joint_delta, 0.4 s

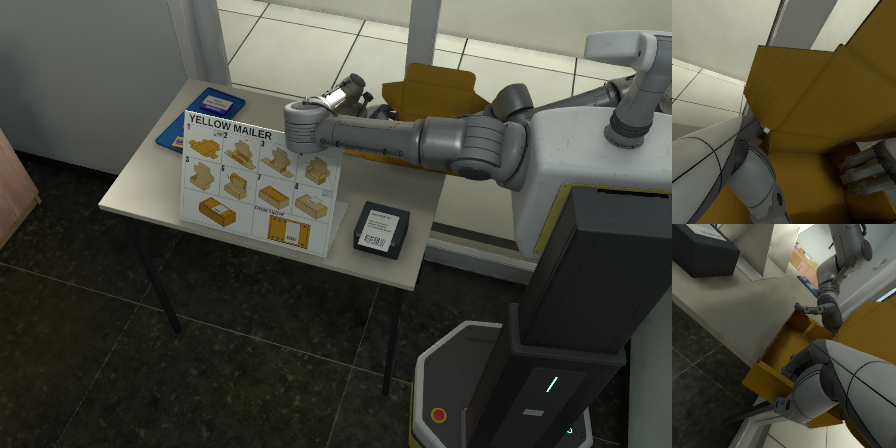R joints 73 15 -94 102 46 -45 33, 473 201 831, 6 -7 -100, 13 99 -7, 18, tips 17 41 133, 25 75 135, 7 76 134, -11 75 131. L joints 25 77 -48 91 142 -42 -5, 522 377 844, -28 -81 -52, -95 17 25, 104, tips 6 40 114, 25 -143 112, 7 -115 135, -12 -143 108. Torso joints 747. Base. Camera -788 406 2090, 61 8 -79, 12 -99 -1

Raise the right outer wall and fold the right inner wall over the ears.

R504497497496504503492482t503533482i498480494m499493498r500494499 L488494511494508497478500t500499501i500500500m499513501r500500500 B500500500
